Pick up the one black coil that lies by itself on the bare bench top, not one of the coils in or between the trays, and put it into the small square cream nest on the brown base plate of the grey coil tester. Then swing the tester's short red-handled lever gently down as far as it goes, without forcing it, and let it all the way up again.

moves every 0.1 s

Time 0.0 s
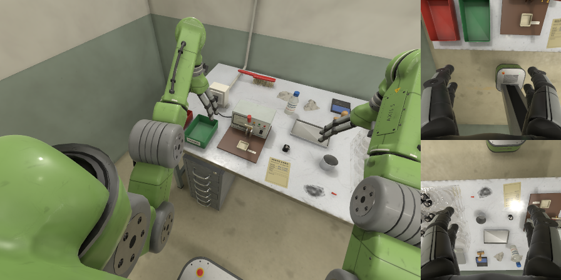C550 R607611338500600500411500546126t518426647i518574647m482574647r482426647e575575273 L484611381500600500589500454126t518574647i518426647m482426647r482574647e469575309

R500499498 L500499498
R500501498 L500501498
R500505499e501507502 L500505499e501507502
R499511499e501513502 L500511499e501512502
R499517499e501517502 L500516499e501517502
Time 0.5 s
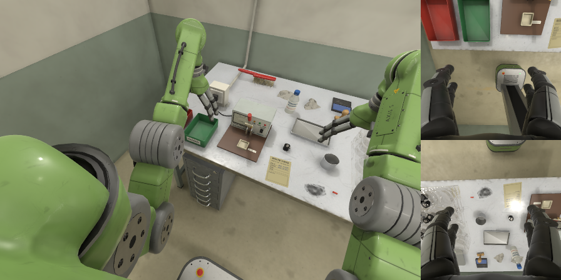C550 R609615340500600500411500546126t518426647i518574647m482574647r482426647e577579276 L487616383500600500589500454126t518574647i518426647m482426647r482574647e471578312

R500522498e501522501 L500521499e501522502
R500526498e501526501 L499526499e500526501
R500524498e501526502 L499525498e500525501
R499521499e501523502 L500521498e501522502
R500519499e501520502 L500519498e501521502
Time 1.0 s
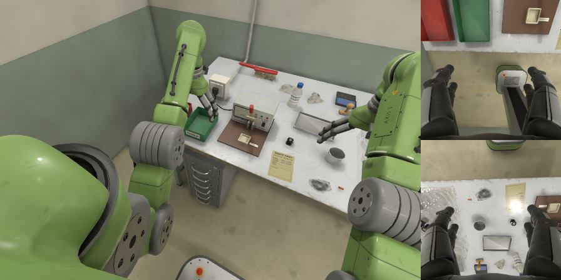C551 R610618336500600500411500546126t518426647i518574647m482574647r482426647e578582271 L487618378500600499589500454126t518574647i518426647m482426647r482574647e473581306

R500519498e501520501 L500519499e501521502
R500520498e501522501 L500520499e501521502
R499521499e501522502 L500520499e501522502
R500520499e501521502 L500520498e501522502
R500519498e501521501 L499520498e500521501
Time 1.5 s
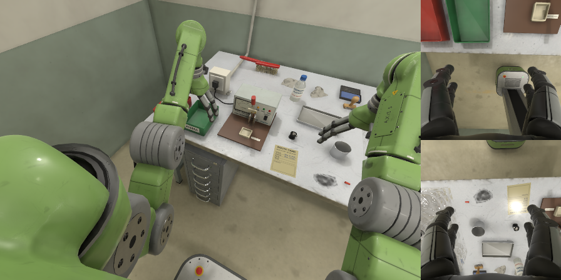C550 R609615338500600500411500546126t518426647i518574647m482574647r482426647e577579273 L487615381500600499589500454126t518574647i518426647m482426647r482574647e471578309

R500519498e501520501 L500519499e500520501
R499519498e501520501 L500518499e501519502
R499517499e501519502 L500517499e501519502
R500518499e501519502 L500519498e501520501
R500518499e501519501 L500519498e501520501
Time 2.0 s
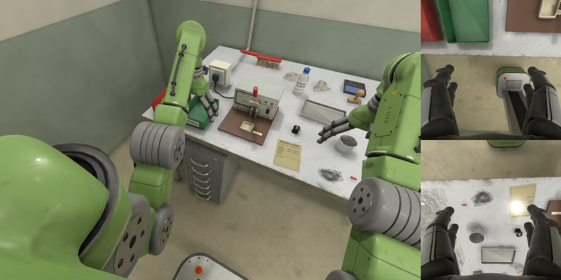C550 R604619343500600500411500546126t518426647i518574647m482574647r482426647e573582278 L482619385500600499589500454126t518574647i518426647m482426647r482574647e467582313

R500518498e501519501 L500518499e501519502
R500515498e501517501 L499514499e501516502
R500510499e501512502 L499509499e501512502
R500504499e501506502 L500504499e501507502
hold
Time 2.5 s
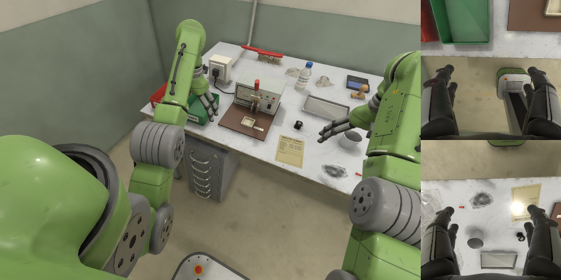C550 R610614339500600500412500547126t518426647i518574647m482574647r482426647e578579274 L488614382500600500588500453126t518574647i518426647m482426647r482574647e472578311

hold
hold
hold
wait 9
R497502504502499499500t500501501i500498501m500498501r500502501
R495504511504499498500t500507502i500489503m500489503r500511503e498510504
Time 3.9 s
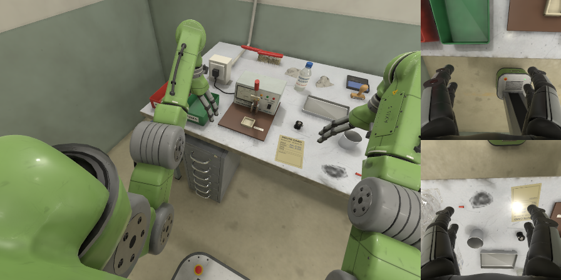C550 R610614339501600501411500546126t518426647i518573647m482573647r482427647e577580274 L488614382500600500588500453126t518574647i518426647m482426647r482574647e472578311

R495506517506499498500t500505500i500496500m500496500r500504500
R496506521508498497500t500506499i500495499m500495499r500505499e498513507
R496507523509497496500t500501499i500500498m500500498r500500498
R494508525510497496500t500504499i500496499m500496499r500504499
R493510527510497496500t500508499i500496499m500496499r500504499
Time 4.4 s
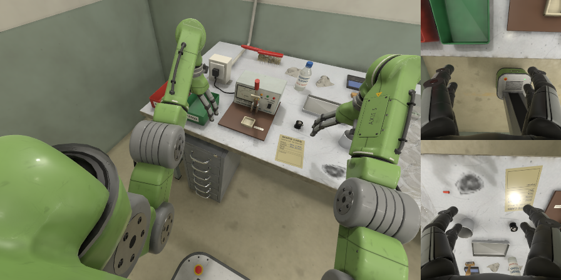C550 R607618352506599515409499543116t518434647i518566647m482566647r482434647e575587278 L488614382500600500588500453126t518574647i518426647m482426647r482574647e472578311

R491512528511497496500t500510500i500494500m500494500r500506500
R490511529512497496500t500509500i500490500m500490500r500510500
R491510530512497495500t500507500i500488500m500488500r500512500
R493511530512497495500t500505500i500488500m500488500r500512500 L500499498
R494512529512497496500t500505500i500489500m500489500r500511500
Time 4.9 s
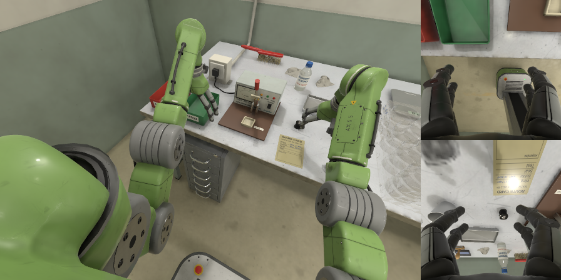C550 R603624369513593534407499537089t518447647i518551647m482551647r482449647e572597282 L488614382500600500588500453126t518574647i518426647m482426647r482574647e472578311

R494511528511497496500t500505500i500495500m500495500r500505500
R494510526511497496500t500506500i500494500m500494500r500506500
R494509524510497496500t500508500i500495500m500495500r500505500
R495508522509497496500t500509500i500495500m500495500r500505500
R496507518508498497500t500509500i500495500m500495500r500505500
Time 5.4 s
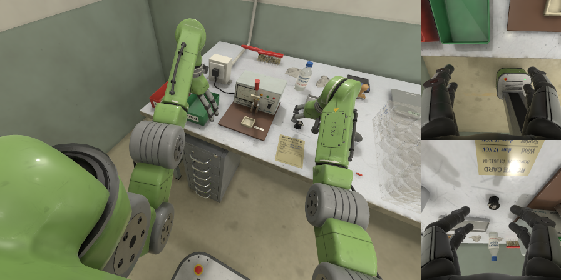C550 R600630385517585550405500532069t518457647i518542647m482542647r482458647e569602284 L488614382500600500588500453126t518574647i518426647m482426647r482574647e472578311

R497507513506499498500t500504500i500495500m500495500r500505500
R499504506t500504500i500495500m500495500r500505500
R500500501t500506499i500491499m500491499r500509499
Rt500502500i500498500m500498500r500502500
Rt500506499i500492499m500492499r500508499
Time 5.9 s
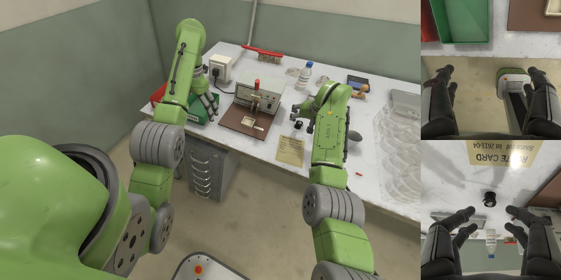C550 R599632389518582554405500531053t518465646i518534646m482534646r482466646e568604284 L488614382500600499588500453126t518574647i518426647m482426647r482574647e472578311

Rt500499500i500502500m500502500r500498500
hold
R500499498
R501499497
hold
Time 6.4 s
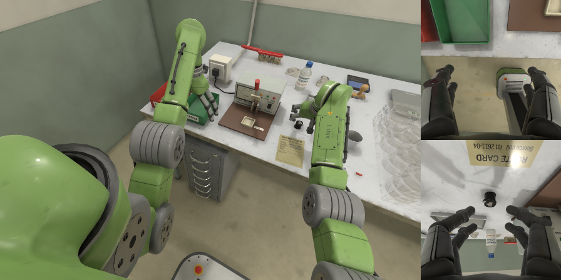C550 R600632388518582554405500531055t518465646i518535646m482535646r482465646e568604284 L488614382500600499588500453126t518574647i518426647m482426647r482574647e473578311

R500499498
hold
hold
R501502501
R502505503
R502508504t500504500i500494500m500494500r500506500
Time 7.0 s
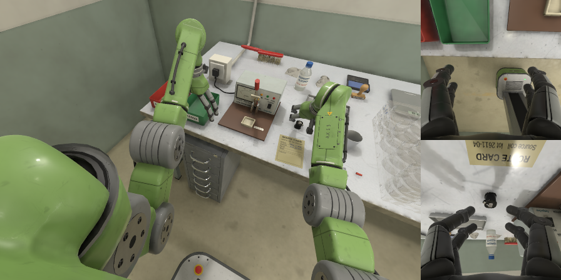C550 R600633390518582554405500531055t518465646i518535646m482535646r482465646e568604284 L488614382500600499588500453126t518574647i518426647m482426647r482574647e473578311

R502510505t500502500i500498500m500498500r500502500
R502512506t500502500i500497500m500497500r500503500
R503511507t500506500i500491499m500491499r500509499
R503511507t500501500i500498500m500498500r500502500
R503510506501500500500t500505499i500493499m500493499r500507499
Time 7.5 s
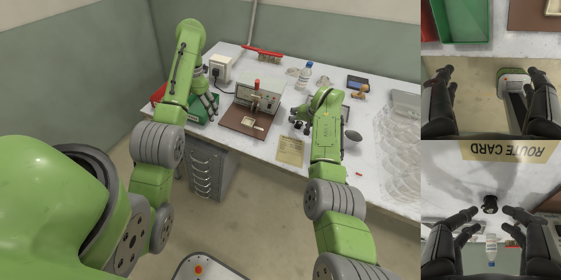C550 R601640394518582554405500531042t518470646i518528646m482528646r482472646e569602286 L488614382500600500588500453126t518574647i518426647m482426647r482574647e473578311

R502508504t500499501i500503501m500503501r500497501
R501505502t500499501
R500502501
Rt500499500
hold
Rt500504500i500497500m500497500r500503500
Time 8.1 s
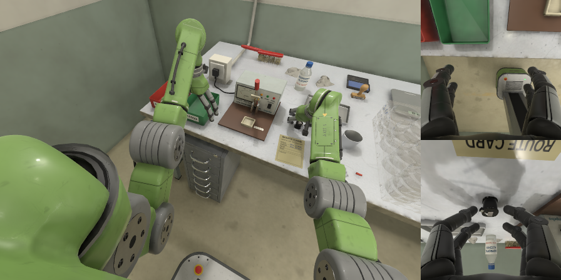C550 R602642395518582555405500531046t518469647i518531647m482531647r482469647e569601287 L488614382500600499588500453126t518574647i518426647m482426647r482574647e473578311

Rt500506500i500495500m500495500r500505500
Ri500495500m500495500r500505500
Rt500506500i500495500m500495500r500505500
Rt500506500i500495500m500495500r500505500
Rt500506500i500495500m500495500r500505500
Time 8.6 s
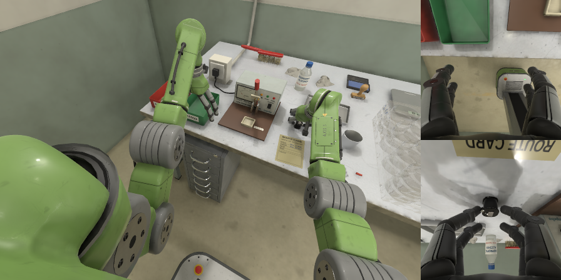C550 R602642395518582555405500531031t518478647i518524647m482524647r482476647e569601287 L488614382500600499588500453126t518574647i518426647m482426647r482574647e472578311

Rt500506500i500495500m500495500r500505500
Rt500501500i500499500m500495500r500505500
Rm500495500r500505500
Rm500495500r500505500
Rt500500499m500495500r500505500
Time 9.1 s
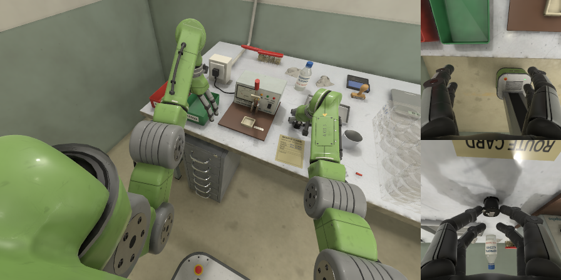C550 R602642395518582555405500531029t518479647i518524647m482517647r482483647e570601287 L488614382500600499588500453126t518574647i518426647m482426647r482574647e473578311

Rm500495500r500505500
Rm500494500r500506500
Rm500494500r500506500
R500495497m500494500r500506500
R499490496m500494500r500506500
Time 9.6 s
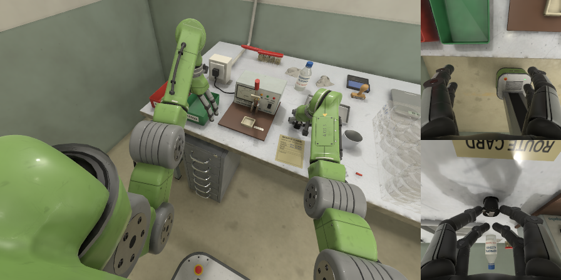C550 R602642395518582555405500531029t518479647i518523647m482509647r482491647e569602287 L488614382500600499588500453126t518574647i518426647m482426647r482574647e472578311

R499486497t500502500i500496499m500497499r500503499
R498486497t500507498i500489497m500492496r500508496
R496486494t500511496i500483494m500487492r500513492
R494488492t500512496i500482494m500485492r500515492
R490489490t500512496i500482494
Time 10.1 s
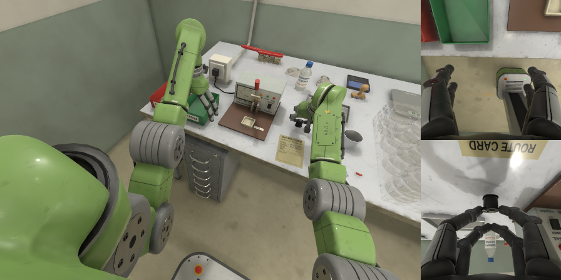C550 R600636393518582555405500531025t518480646i518521647m482506646r482494646e569602286 L488614382500600499588500453126t518574647i518426647m482426647r482574647e472578310

R485489488
R481490486
R479492486
R477495488
R477497490
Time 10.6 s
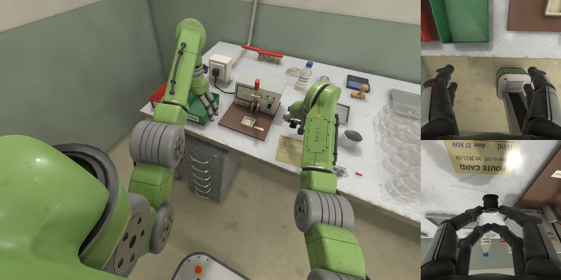C550 R591631387518582555405500531025t518480646i518521647m482505645r482495645e563607282 L488614382500600499588500453126t518574647i518426647m482426647r482574647e473578311

R477498492
R476499493500499500500
R473499494
R472499494
R472498495499499500500
